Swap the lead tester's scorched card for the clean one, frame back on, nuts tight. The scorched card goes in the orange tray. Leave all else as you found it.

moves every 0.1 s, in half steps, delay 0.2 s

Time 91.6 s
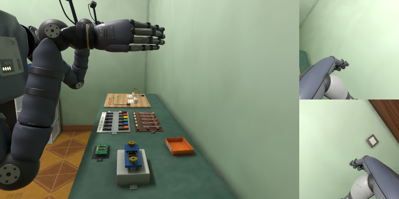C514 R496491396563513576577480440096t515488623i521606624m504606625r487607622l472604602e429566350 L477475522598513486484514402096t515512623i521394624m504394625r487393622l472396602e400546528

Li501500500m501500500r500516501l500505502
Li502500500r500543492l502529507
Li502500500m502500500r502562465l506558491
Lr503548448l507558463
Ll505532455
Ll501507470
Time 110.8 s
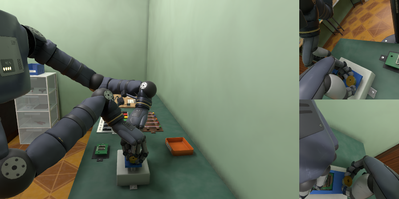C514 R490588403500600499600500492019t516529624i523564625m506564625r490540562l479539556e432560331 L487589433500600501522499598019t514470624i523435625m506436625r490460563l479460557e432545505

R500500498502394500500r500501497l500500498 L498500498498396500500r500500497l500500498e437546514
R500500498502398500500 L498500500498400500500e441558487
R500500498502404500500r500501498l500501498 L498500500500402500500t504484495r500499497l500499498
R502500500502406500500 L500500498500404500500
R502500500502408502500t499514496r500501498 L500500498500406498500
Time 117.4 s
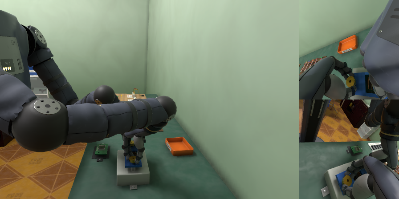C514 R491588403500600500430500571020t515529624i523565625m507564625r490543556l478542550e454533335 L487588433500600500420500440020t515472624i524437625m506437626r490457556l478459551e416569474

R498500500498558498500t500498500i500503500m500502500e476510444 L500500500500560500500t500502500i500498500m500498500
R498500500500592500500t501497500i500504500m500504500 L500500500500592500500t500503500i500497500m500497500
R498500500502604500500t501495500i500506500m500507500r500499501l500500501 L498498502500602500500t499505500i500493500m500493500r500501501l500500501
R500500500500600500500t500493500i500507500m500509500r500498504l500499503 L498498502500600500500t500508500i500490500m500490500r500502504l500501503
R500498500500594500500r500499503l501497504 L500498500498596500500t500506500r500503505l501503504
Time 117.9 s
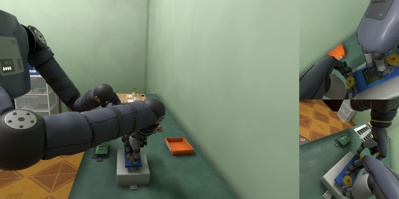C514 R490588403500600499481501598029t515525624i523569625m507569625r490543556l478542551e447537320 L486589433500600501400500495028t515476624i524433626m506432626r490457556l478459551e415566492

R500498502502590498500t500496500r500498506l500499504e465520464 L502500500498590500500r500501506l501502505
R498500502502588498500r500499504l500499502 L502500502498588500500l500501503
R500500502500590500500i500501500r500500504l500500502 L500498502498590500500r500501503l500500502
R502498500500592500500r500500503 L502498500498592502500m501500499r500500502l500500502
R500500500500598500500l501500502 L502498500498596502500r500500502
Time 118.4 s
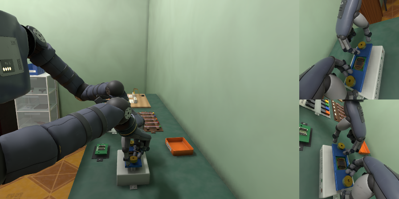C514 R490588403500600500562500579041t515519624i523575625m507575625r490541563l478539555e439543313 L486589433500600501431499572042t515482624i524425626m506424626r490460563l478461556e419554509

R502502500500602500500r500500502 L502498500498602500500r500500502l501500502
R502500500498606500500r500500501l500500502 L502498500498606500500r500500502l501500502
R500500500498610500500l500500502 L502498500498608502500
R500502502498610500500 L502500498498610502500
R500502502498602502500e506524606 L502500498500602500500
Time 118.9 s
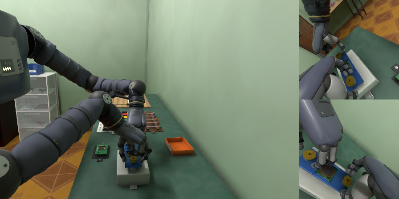C514 R490588403500600501600500495041t515519624i523575625m507575625r490541566l478539558e435556330 L486588433500600501519499598042t515482624i524425626m507425625r490460566l479461559e433544504

R498500502498564502500 L500498498500564500500
hold
R498500500498504502500
R498500500 L500498500500500500500
R500500500498500500500
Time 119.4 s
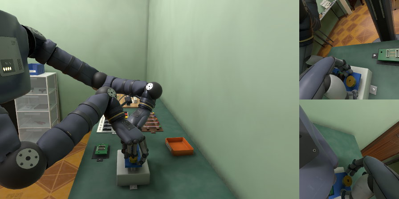C514 R490588403500600500586500448041t515519624i523575625m507575625r490541566l479539559e436560344 L487588433500600500563500578042t515482624i524425626m507425625r490460566l479461560e442540495

hold
hold
Rt500504500i500496500m500496500 Lt500496500i500505500m500503500
Rt500512500i500488500m500488500 Lt500488500i500513500m500511500
R500500500500498500500i500488500m500488500 L500500500500498500500m500511500
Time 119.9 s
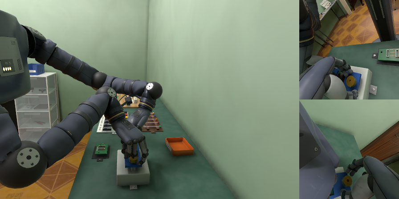C514 R490588403500600500586500448040t515519624i523574625m507575625r490541566l479539559e436560345 L487588433500600500563500577041t515481624i524426626m507425625r490460566l479461560e442540494

Rt500502500i500499500m500498500 Lt500491500i499507499m500510500
R500500500500496500500t500505499i500498499m499498499r500500499l500500499 L500500500500496500500t500497500i499501499
R500500500500488500500t501512496i499495498m499495497r500500497l500500497 L500500500500486500500t500496499i499505499m500501499r500500499
R500500500500452500500t501517495i499490497m499491496l501500497 L500500502500450498500t501491497i499508498m499503498r500500497l500500498
R500500498500412500500i499492498m500492497r500500497 L500502502500414498500t501489497i499509498m499504498l501500497
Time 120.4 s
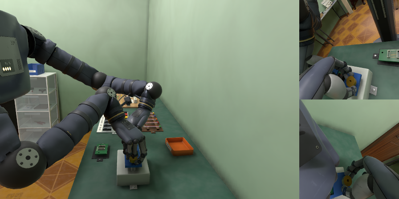C514 R490588403500600500588500452021t515529624i523565625m506566625r490541564l478539558e436560343 L487588433500600500559500581022t515472625i524435626m507435626r490460566l479461560e441540495

R500498498500394500500r500500497l501501498e501464393 L498500500500396500500t502489497r500500497
R500498498502390500500i499494499l500501498 L498500500500392500500t504488496i498509497m500505498r500500497l501499497
R500500498502392502500r500500497l500500498 L500500500500392500500t504486496i498510497m500505498r500500497e437528541
R500500498502396500500l500500498 L500500500498394500500t505486496m500506498r500500497l500500498e435546512
R500500498502400500500t499514496r500501497l500501498 L498500500498400500500m500505498r500500497l500500498
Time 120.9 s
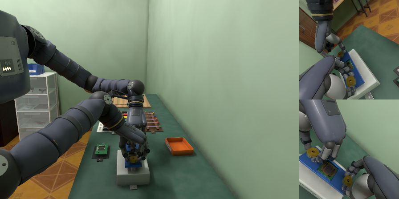C514 R490588403500600499591501541019t516530624i523564625m506565625r490541560l479540554e436550319 L487588433500600501472499596019t513470624i524436625m506436624r490460561l479460555e426548510

R500500498502406500500e529438468 L498500500500406500500l500500498e459548477
R500500498502410500500 L500500498500410500500
R502498498502412500500r499501498l500501499 L500498498500412498500r500499498l500499498
R502500500502412500500 L498500498502412498500
R502500500500408500500 L500500498502406500500
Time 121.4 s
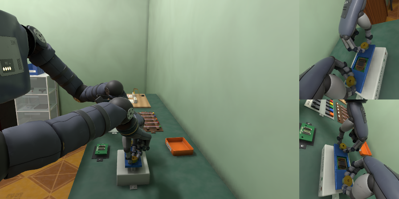C514 R490588403500600499527501596019t516530624i523564625m506565625r490542557l479541552e443536313 L486588433500600499408500540019t514470624i524436625m506436624r491460558l479460553e415561503

R502500500500402502500 L500500498502402500500r499499499l500499499
R502500500500396502500 L500500498502398500500e517524402
R502498502502396500500 L500500498502396502500e528510401
R500498502502428500500 L500498498502428500500r500498499
R500498502500470502500 L500498498502470500500
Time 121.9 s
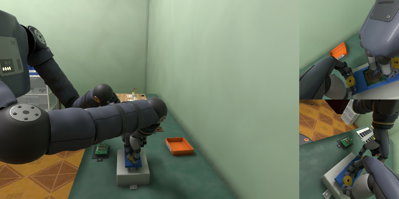C514 R491588403501600500440500580019t516530624i523564625m506565625r490542556l478542551e453533330 L486588433500600499413500451019t514471624i524436625m506437624r490459556l478459551e416569479

R500498502498492502500
Rt497510497i500496498m500495498r500501499l500500499
Rm500496499 Lt504489497i499508498m500502499
Rt497512496i499495498m500495498 Lt504490497i499507498
R500498502500502500500t499507498i499497499m500497499 L500498498500502500500t503494499i499504499m500501500
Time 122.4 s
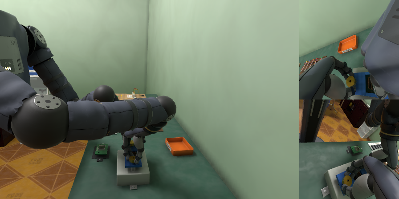C514 R491588403500600500430500571020t516530624i524564625m506565625r490543556l478542551e455532334 L486588433500600500420500440019t514471624i524436625m506437624r490457556l478459551e417569475

R500500502500506500500t500501500i500499501m500499500 L500500498500506500500t500499500i500501500m500501500
R500500502500524500500t501499500i500501500m500501500l500500501 L500500500500524500500t500501500i500499500m500499500
R500500500500562498500t501498500i500503500m500502500 L500500500500564500500t500502500i500498500m500498500
R500500498500594498500t500497500i500504500m500504500 L500500500500594500500t500503500i500497500m500496500e489482597
R498500498500602500500t500494500i500506500m500507500r500499502l501500501 L498500500500602500500t500506500i500493500m500494500r500501501l500501501
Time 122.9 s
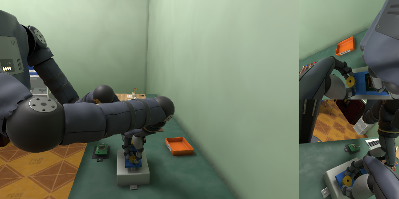C514 R491588403500600500448500585024t516527624i524566625m506566625r490543555l478542551e452533328 L487588433500600500408500460024t514473624i524435626m506435625r490457556l478459551e416568482

R498500500502598500500t499492500i500507500m500507500r500498504l501498503 L498500502500600500500t501509500i500491500m500492500r500501502l501503503
R498500502502594500500i500506500m500505500r500498507l501498506 L499500504500594500500t501506500r500502506l500502505
R498500502500590500500m500503500r500500505l500499503e469516467 L502498502498588500500r500501504
R498500500500588500500r500500503l500500502 L500500502498588502500m500498500l500500503
R500500500500588500500r500500502l500500502 L500500502498588502500r500502503
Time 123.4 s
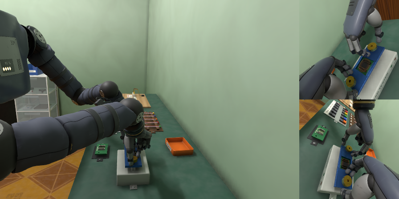C514 R490588403500600499534501594040t515519624i524574625m506574625r490541562l478540556e442537312 L486588432500600501412500547041t515481624i524425626m506426625r490459561l478461555e416559505

R500500500500588500500r500500502 L502500502498588500500r500502503l501500502
R502500502500594500500r500500502 L502500502500594500500r500501503
R502500500500602500500r500500502l501500501 L502500502500600500500r500500502l501500502
R502500500498608500500 L502500500498606502500l500500502
R500502500498610500500r500499501l501500501 L502500500498608502500r500499501
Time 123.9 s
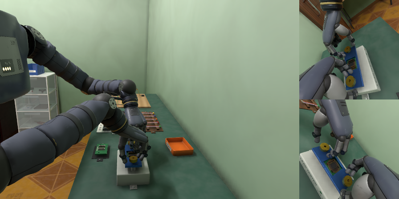C514 R490588403500600501594500535041t515519624i524575625m506575625r490541565l478540558e437549319 L486588433500600501479499598042t515482624i524425626m506425625r490461564l479461558e426547510

R500502500498610500500r500499501l500499501 L502498498500610500500r500499501
R500502500498602502500e506526604 L500498498500602500500
R498500500498564502500 L500498498500564500500
R498500500
R498500500498504502500
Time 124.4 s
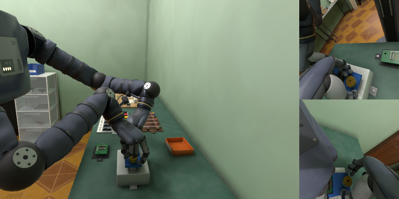C514 R491588403500600501586500450041t515519624i524575625m506575625r490540566l478539559e438558342 L487588433500600500562500578042t515482624i524425626m506425625r490460566l479461559e442540495

L498498500500500500500
hold
R500502500t500503500i500496500m500496500 L502500500t500496500i500506499m500503500
Rt500511500i500489500m500488500 Lt500488500i500513499m500511500
Ri500489500 L500500500500498500500i500512500m500511501
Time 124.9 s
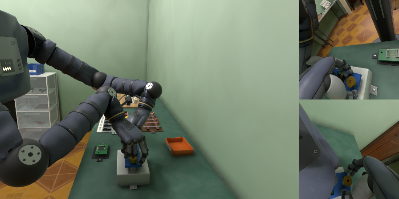C514 R490588403500600500586500448040t515519624i524574625m506574625r490540566l478539559e438558343 L487588433500600500563500577040t515481624i524426626m506425625r490460566l479461559e442540495

R498500500500498500500t500501500i500499500m500499500 Lt500491500i499504500m500509500
Rt500504499i499498499m500499499r500500499 L500500502500498500500t500502500i499499500
R500500500500496500500t501510498i499495499m500496498r500500497l501501498 L500500502500496500500t501495499i499503499m500501499
R500500500500488500500t501517496i499491498m500491497 L500500500500488500500t502490497i499507498m500503498r500500497l501500497
R500500500500450500500r500500497l501501497 L500500500502452500500t501491498i500506499
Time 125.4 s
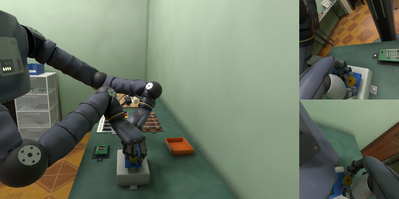C514 R490588403500600500586500450022t515528624i523565625m506566625r490540565l478539559e438558343 L487588433500600500562500579023t514473624i524435625m506435626r490460566l479461559e442540495

R502500500500412500500t501515496i499491498m500493498r500500497 L500500500500412500500t501491497m500504498r500500497
R500500500500394500500r500500497l500500498e500460397 L498500500500394500500t501490497i499506498m500505498r500500497l501500497
R500500500500392500500i499492498r500500497l500500498 L498500500500392500500t502488497i499506498
R500500500502394500500r500500497l500500498 L500500500500394500500t503487497i498507498m500506498r500500497e437528543
R500500500502396500500 L500500500498396500500t503485496m499507498r500500497l500500498e437548514
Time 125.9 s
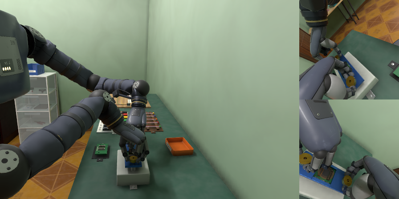C514 R490588403500600499597501523019t515529624i524564625m506564625r490540561l479540555e438550322 L487588433500600501491499600020t514471624i524437625m506435625r491460561l479461555e429546508

R498500500502402500500r500501498l500501498e520436450 L500500500498402500500l500500498
R498500500502410500500 L500500500500408500500t503484496i499509498m499508498r499499498l500499498e461546480
R500500500502414502500 L500500500500412500500
R500500500502414502500r500501498l500501498 L500500500502414500500
R500500500502414500500t502514496 L500500500502416500500t502484495m500507497r500499499l500499499
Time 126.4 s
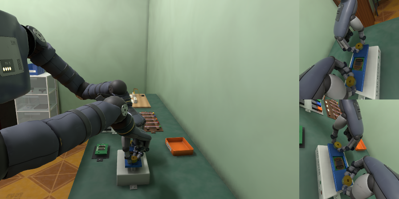C514 R490588403500600499543501590019t515530624i524564625m506564625r490541558l478541552e443536311 L486588433500600499417500556020t514471624i524437625m506436625r490460558l479460552e416558507

R500500500500410500500t502515496 L500500500502410500500
R500500502500406500500t501513496m499495498r499502499 L500500500502404500500
R498500502500400500500t501510497i499493498m500496499 L500500500502400500500r500499499l500499499e511528401
R498500500502394500500t500510497i499494498 L502500500502394500500e524512398
R498500500502418500500 L500500498502420500500
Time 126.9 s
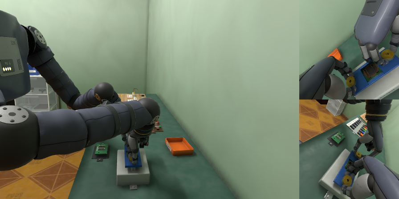C514 R491588403500600500460501592020t516529624i524565625m506564625r490543556l478542551e451532324 L486588433500600499404500473020t514471624i524437625m506436625r490459557l478459551e415568486

R498500500500462500500 L500500500502464500500r499499499
hold
hold
R500500500500500500500t502513496i499494498
Rm499495498
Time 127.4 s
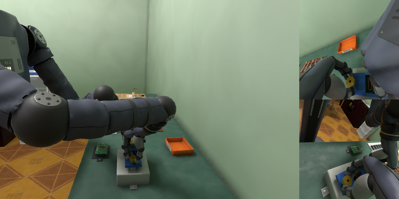C514 R491588403500600501430500571020t515529624i524564625m506564625r490543556l478542551e456530333 L487588433501600500420500440020t514471624i524438625m506436625r489458556l478458551e417569475

hold
Ri499493498
hold
R498500500500502500500t501507498i500496499m500497499 Lt502491498i499504499m500504499
R498500500500506500500t500501500i500499500m500499500 L500500500500504500500t500499500i500501500m500501500
R498500500498528500500t500499500i500502500m500501500 L500500500500526500500t500501500i500499500m500499500
R500500500498568500500t500498500i500503500m500503500 L500500500500568500500t500502500i500497500m500497500
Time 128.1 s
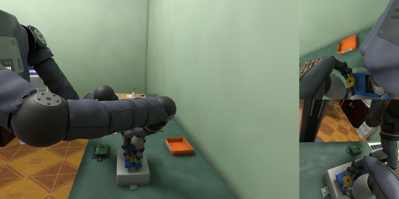C514 R491588403500600501430499572020t515528624i524564625m506564625r490543556l478542551e455531333 L487588433500600500419500441020t514472624i524437625m506436625r489457556l478458551e417569476

R500500498500594500500t501497500i500504500m500504500 L498500500500596500500t500503500i500496500m500496500
R498498500500600500500t501493500i500507500m500509500r500499502l500499501e460506419 L498500502500600500500t500506500i500491500m500493500r500501502l500501501e492470602
R498498500500596498500t500493500i500507500m500509500r500498504l500498504 L498498500500596500500t501507500i500490500m500492500r500501504l500502504
R498500502502590498500m501506500l501497504e465508450 L500498500498590500500r500502507l501503504
R498500502502586500500i500503500r500499506l501499505 L500498500498586500500l501501505
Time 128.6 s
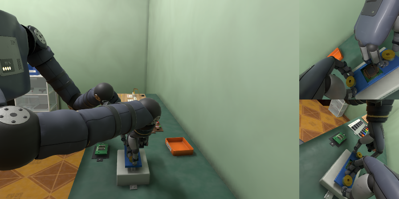C514 R490588402500600499493501600033t515523624i524571625m506571625r490542557l478541551e447533315 L486588433500600501400500507033t514478624i524430626m506430625r490458557l478459551e415563498

R500500500502584500500 L500500500498586500500r500500504
R500500500500586500500r500500504l500500503 L500500500498586502500r500499503l501500503
R500500500500588500500 L502498500498588502500r500500502l501501502
R502500502500594500500r500500502l500500502 L502498500498594500500r500500502l500500502
R502500500500602500500r500500502 L502500500498600500500
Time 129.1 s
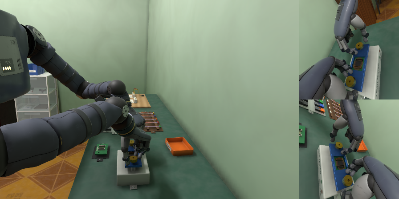C514 R490588403500600500567500574041t515519624i524575625m507575625r490541564l478539558e440540312 L486588433500600501437499577042t515482624i524425626m506425625r490459564l479461558e421551511

R502500500498606500500l501500501 L502500500498606502500r500500501l500500501
R502500500498608500500 L502498500500608502500
R502502500498610500500 L502498498500608500500
R500500500498606500500e505532608 L500498498498604500500
R496500501498570502500 L500498498498568500500
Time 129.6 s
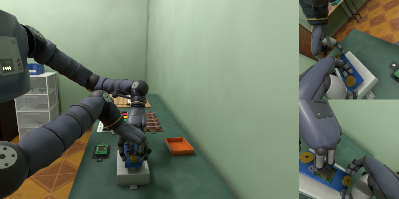C514 R491588403500600501599500487041t515519624i524575625m507575625r490541566l479539559e439554333 L487588433500600501527499596042t515482624i524425626m506425625r490459566l478461559e437542501

L500498500500526500500
hold
R500500500498500500500
R500500500
Rt500502500i500498500m500497500 Lt500496500i500504500m500503500
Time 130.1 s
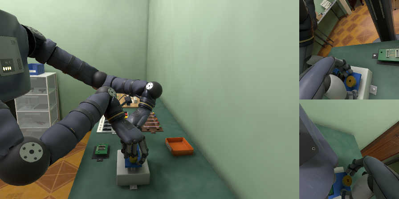C514 R490588403500600500586500448041t515519624i524575625m507575625r490541566l479539559e439556342 L487588433500600500563500577042t515482624i524425626m506425625r490459566l478461559e442539495

R500500500t500511500i500489500m500488500 Lt500488500i500512500m500512500
L500500498t500488500i500513500
R500500500t500504500i500495500m500496500 L500500498500498500500t500497499i499502499m500501499
R500500500500498500500t501502500m500499499r500500499 Lt501493498i499503498m500502498r500500498l501500499
R500500500500496500500t501508498i499497499m499496498r500500497l500500498 L500500502500496500500t501487496i498506498m500505498r500500497l501500497
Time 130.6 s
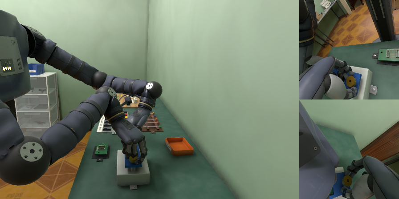C514 R490588403500600500586500448023t515528624i524566625m507566626r490541566l479539559e439556342 L487588433500600500563500578022t515472625i524435626m506435626r490459566l478461559e442539495

R500500500500490500500t502515496i499494498m499493497 L500500500500490500500t502484496i499508498m500508498
R500500500500456500500r500500497l501500497 L500500500500456500500i499508498r500500497l501500497
R500500500500416500500t501514496i499493498m500492497r500500497e501474413 L498500500500416500500t501491498i499506499m500503499r500500497l501499497
R500498498500394500500m500493498l501501498 L498500500500396500500
R500498498500390500500i499494499r500500497l500500498 L498500500500392500500t502489497i499507499m500503499r500500497l500500498
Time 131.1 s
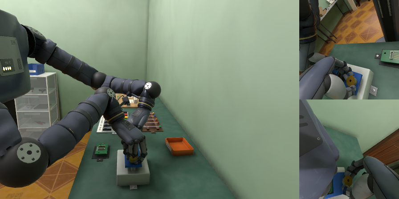C514 R490588403500600500595500470020t516530623i523565624m505565624r490541562l479539557e439553332 L487588433500600500542500591019t514470624i524435625m506437624r490459562l479461556e436543502

R500498500502392500500t500514496l500500498 L498500500500392500500t503487496i499507498m500504498l500500498e434528544
R500500500502394500500 L498500500500396500500t504485495i499508497m500505498r500499497e435546514
R500500500502402500500t499514496r500501497l500501498e518434450 L500500498500402500500l500499498
R500500498502410500500 L500500498500410498500i499508498r500499498
R500500498502416502500 L500500498500416498500t504485496r500499498l500499499e468546469
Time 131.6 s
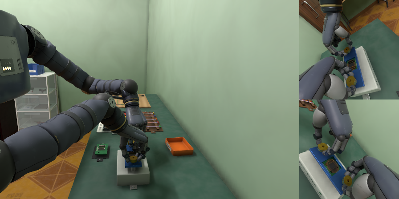C514 R490588403500600499577500564019t516530624i523565625m505564625r490540559l479540554e441539312 L487588433499600500448499585019t513470624i524435625m506436624r490459558l479460553e420552510

R500500498500420502500r500501499l500501498 L500500498500418500500
R500500498500420500500 L500500498500418500500
R500500500502414500500 L500500498502414500500
R500500500502406500500r500501499 L500500498502408500500
R502500500500400500500 L501500496502400500500
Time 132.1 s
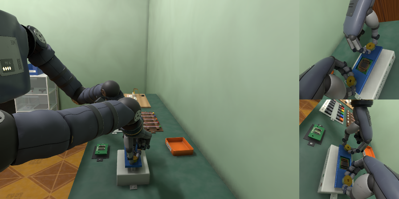C514 R490588402500600499510501599019t515530624i523565625m505564625r490542557l478541551e447531315 L486588433500600499403500524019t514470624i524436625m506437624r490458556l478459551e414564497

R500500500500396500500 L503500496502394502500e524516398
R500498500502408500500 L502500498502408502500t505485496r499499499l500499500
R500498502500448500500 L500500498502450500500
L500498498502484500500
Rt499511497m501494498 Lt506484496
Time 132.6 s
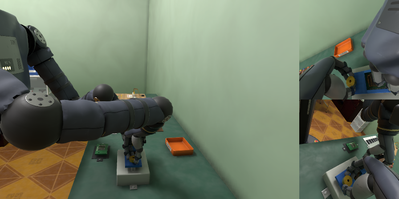C514 R491588403500600501431499573019t515530624i523565625m505564625r490543556l478541551e456529333 L487588433500600499418500442019t513471624i524436625m506437624r490457556l478459551e417569476

R500500500500500500500t498508498i500496499m501495499
Rt499509497m501495498
hold
R500500500500502500500t499506499i499498500m500497499 Lt504490497i499504498m500503499
R500500500500506500500t500501500i499500500m500499500 L502500498502506500500t500498500i500501500m500501500
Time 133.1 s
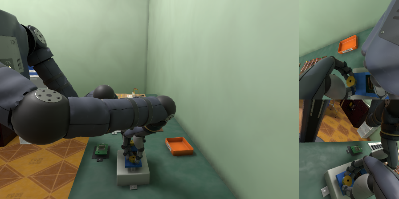C514 R491588403500600500430500571020t514529624i524564625m506565625r490543556l478541551e456529333 L486588433501600499420500440019t514471624i524436625m506437624r489457556l478458551e417569475

R500500500500524500500t500499500i500501500m500501500 L502500498502526500500t500501500i500499500m500499500
R500500500500562500500t500498500i500503500m500503500 L500500498502564502500t500502500i500498500m500497500e496490566
R500500498500592500500t500497500i500504500m500504500e465506416 L500502498502592502500t500503500i500496500m500496500
R498500498500600500500t501494500i500506500m500507500r500499501l500499501 L498500500500600502500t500506500i500493500m500493500r500501501l500501501
R498500500500596500500t501492500i500507500m500508500r500497503 L498500502500598500500t501509499i500492500m500492500r500501502l500500503
